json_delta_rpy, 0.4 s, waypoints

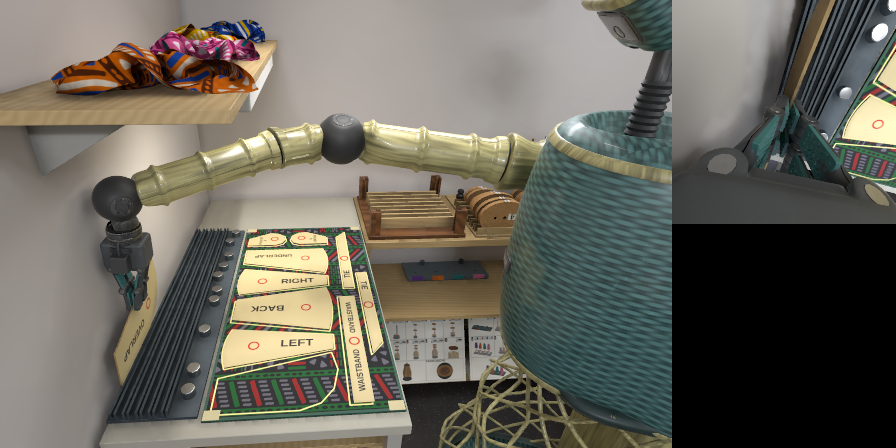R 950 179 934, 6 3 -100, -95 -31 -7, 2. Base. Camera 374 756 1490, 21 -86 -47, -97 -24 1

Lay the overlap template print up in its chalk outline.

{"arm": {"position": {"x": -0.4, "y": 0.0, "z": 4.2}, "rotation": {"roll": 0.1, "pitch": -0.5, "yaw": 0.1}, "grip": 0.00}}
